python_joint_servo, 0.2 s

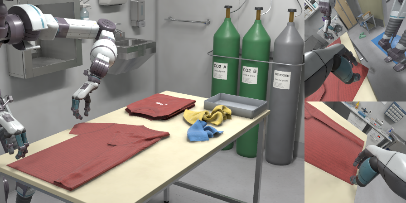R joints 100 75 -107 137 26 -63 82, 527 -273 59, 0 0 -100, 100 0 0, 40, tips 21 28 153, 30 88 154, 6 88 154. L joints 80 80 -84 134 94 -46 -49, 402 228 58, 0 0 -100, 1 100 0, 33, tips 21 -32 153, 30 -85 154, 6 -85 154. Torso joints 471. Base. Camera 1918 -1256 764, -56 77 -29, 81 59 0
right.servo_j([1.749, 1.302, -1.865, 2.389, 0.450, -1.092, 1.434])
right.gripper.move(0.040)
right.move_thumb(0.021, 0.028, 0.153)
right.move_index(0.030, 0.088, 0.154)
right.move_middle(0.006, 0.088, 0.154)
left.servo_j([1.395, 1.397, -1.463, 2.331, 1.641, -0.801, -0.847])
left.gripper.move(0.033)
left.move_thumb(0.021, -0.032, 0.153)
left.move_index(0.030, -0.085, 0.154)
left.move_middle(0.006, -0.085, 0.154)
torso.move(0.471)
base.move(0.000, 0.000, 0.000)

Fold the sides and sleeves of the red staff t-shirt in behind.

right.servo_j([1.738, 1.298, -1.866, 2.380, 0.437, -1.084, 1.439])
left.servo_j([1.386, 1.391, -1.467, 2.323, 1.634, -0.794, -0.850])
left.move_index(0.030, -0.084, 0.154)
left.move_middle(0.006, -0.086, 0.154)
